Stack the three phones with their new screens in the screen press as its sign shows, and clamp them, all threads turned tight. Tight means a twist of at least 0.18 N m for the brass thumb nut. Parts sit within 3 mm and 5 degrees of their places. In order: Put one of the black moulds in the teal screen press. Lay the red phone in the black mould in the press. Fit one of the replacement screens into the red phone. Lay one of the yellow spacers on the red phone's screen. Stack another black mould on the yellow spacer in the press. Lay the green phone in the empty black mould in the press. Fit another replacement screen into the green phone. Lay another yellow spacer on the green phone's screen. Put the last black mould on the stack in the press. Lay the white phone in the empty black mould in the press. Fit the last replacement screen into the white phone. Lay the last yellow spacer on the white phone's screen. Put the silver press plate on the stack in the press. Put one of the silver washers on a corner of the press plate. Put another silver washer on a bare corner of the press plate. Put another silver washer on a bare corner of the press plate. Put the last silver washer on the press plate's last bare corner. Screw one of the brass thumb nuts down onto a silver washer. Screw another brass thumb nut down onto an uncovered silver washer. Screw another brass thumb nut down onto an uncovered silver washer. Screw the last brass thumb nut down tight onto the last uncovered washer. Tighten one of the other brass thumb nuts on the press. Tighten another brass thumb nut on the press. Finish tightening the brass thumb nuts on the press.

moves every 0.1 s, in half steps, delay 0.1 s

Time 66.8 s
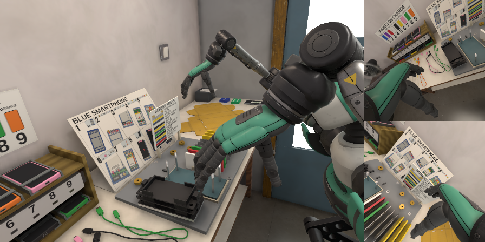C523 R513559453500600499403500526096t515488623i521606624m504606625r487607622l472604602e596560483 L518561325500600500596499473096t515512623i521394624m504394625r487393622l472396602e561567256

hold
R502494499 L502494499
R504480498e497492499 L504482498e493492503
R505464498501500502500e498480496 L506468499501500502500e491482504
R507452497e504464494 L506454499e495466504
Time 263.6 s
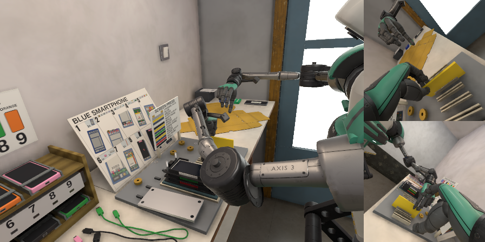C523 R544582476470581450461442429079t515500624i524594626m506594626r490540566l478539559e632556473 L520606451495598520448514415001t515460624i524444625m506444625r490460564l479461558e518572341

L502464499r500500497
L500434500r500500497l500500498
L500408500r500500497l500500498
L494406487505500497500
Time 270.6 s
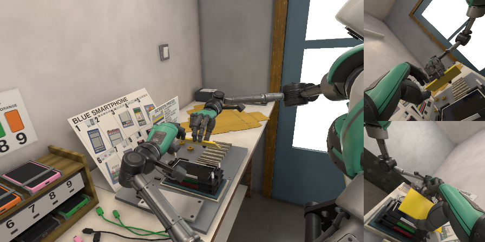C523 R509586410467575442465433434060t515510625i524584625m507585625r490542556l478542551e612573466 L489580394525564573466576445017t515469625i523437625m506437625r490460565l479461559e521592292

R485508472532502480500 L451512404480504503500r500499501
R485510472535500481500 L451510404479504504500
R485508472537500480500e450448498 L450508404479506504500
R487510471537500480500e446446493 L451510404480506505500
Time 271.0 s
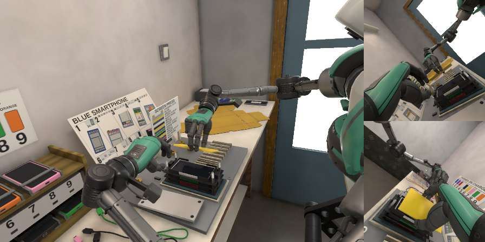C523 R506589405478590461457455421060t515510625i524584625m507585625r490542556l478542551e605565467 L479583374525574562463567436017t515469625i523437625m506437625r490460566l479461559e518585282

R485510472534502479500e442450486 L449512405478504506500
R484512470534502479500e440456478 L450512406478504506500
R486516469534500479500e438460472 L456510417482504504500
R487522471532500483500t503535492r500501500e443466469 L465506432485504502500
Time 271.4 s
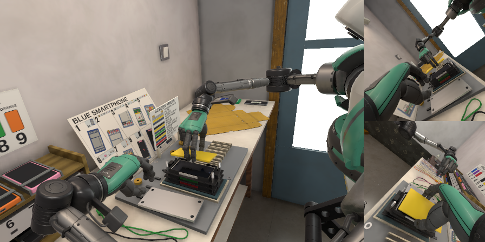C523 R503592399493599485452483414060t515510625i524584625m507585625r490542556l478542551e593555464 L469586354524583550458556428017t515469625i523437625m506437625r490459566l479461559e515577278

R492532484520500490500 L477504455489502502500
R497536495 L487502475
R503528501 L496502490497500502500
hold
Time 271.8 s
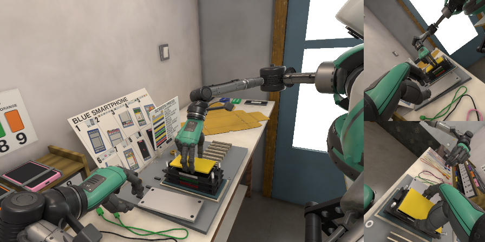C523 R502599397499600497451497413060t516510624i524585625m507585625r490543556l478542550e585552460 L464587345524586545457551426017t515469625i523437625m506437625r490459566l479461559e514573277

hold
hold
hold
hold
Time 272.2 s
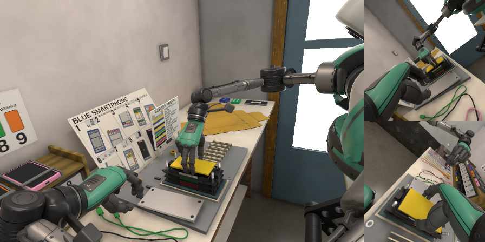C523 R502600397499600496451496413060t516510624i524585625m507585625r490543556l478542550e586553460 L464587345523586544457550425017t515469625i523437625m506437625r490459566l479461559e514573277

R498504501501500502500
R497512499502500503500
R497516499
R500514500
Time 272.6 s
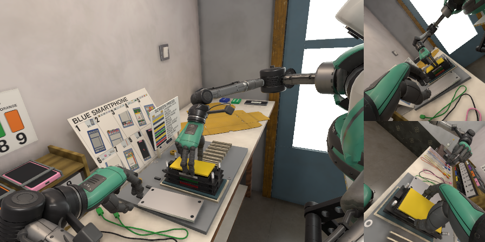C523 R502601397498600497451496413060t516510624i524585625m507585625r490543556l478542550e586553459 L464587345523586544457550425017t515469625i523437625m506437625r490459566l479461559e514573277

R500508500
hold
hold
R502500499
R503496501499500498500
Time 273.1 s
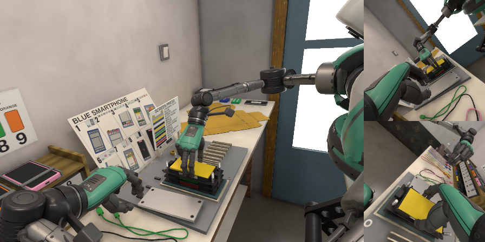C523 R502603397497600497451497413060t516510624i524585625m507585625r490543556l478542550e586554459 L465587345523586544457550425017t515469625i523437625m506437625r490459566l479461559e514573277

R501498502498500497500
R500500500498500497500
R502502499498498497500
R500502500
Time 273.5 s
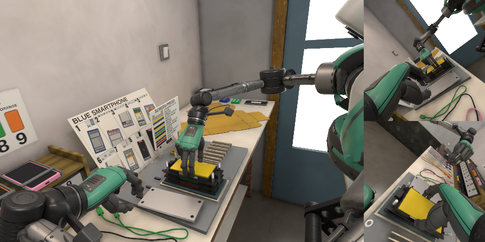C523 R502603397499600496451497413060t516510624i524585625m507585625r490543556l478542550e585554459 L464587345523586544457550425017t515469625i523437625m506437625r490459566l479461559e514573277

R500502500499500498500
hold
hold
hold
